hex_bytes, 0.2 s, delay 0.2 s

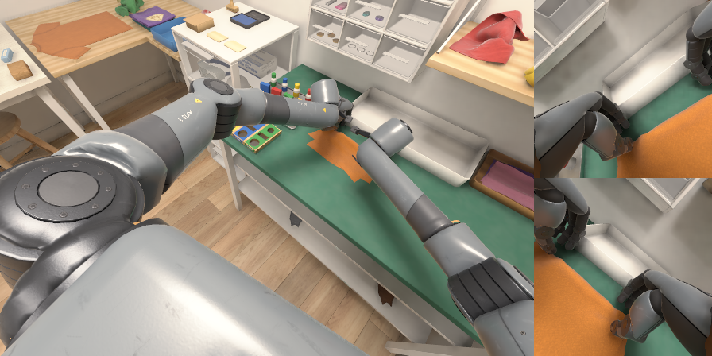R 363 582 483, 4 100 5, 67 -6 74, 33, tips 17 22 124, 26 72 125, 6 72 125, -15 72 121. L 260 580 625, 8 99 7, -69 11 -72, 16, tips 17 -31 123, 25 -64 125, 6 -63 124, -14 -63 121. Base. Camera 610, 0 83 56, 100 0 0

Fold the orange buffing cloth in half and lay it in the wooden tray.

7FF80881A80B8017FEA268008008008008008008008008008008008008037FF8267E57FE7FFD9F7F689582F8047AB81B8007E08158047C88017FF800802
